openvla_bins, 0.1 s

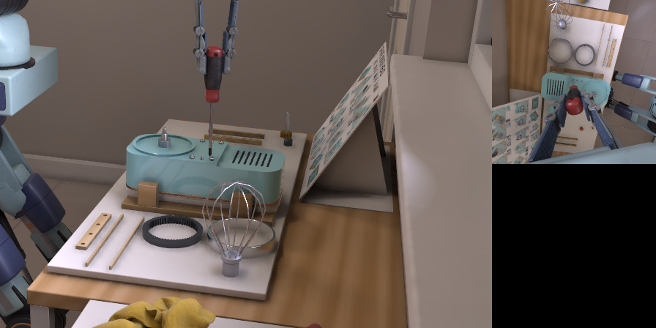R -58 -185 1425, -6 93 36, -96 4 -27, 31. Base. Camera 1366, 6 -93 -35

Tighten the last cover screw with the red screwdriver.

128 128 129 130 94 115 40 128 128 128
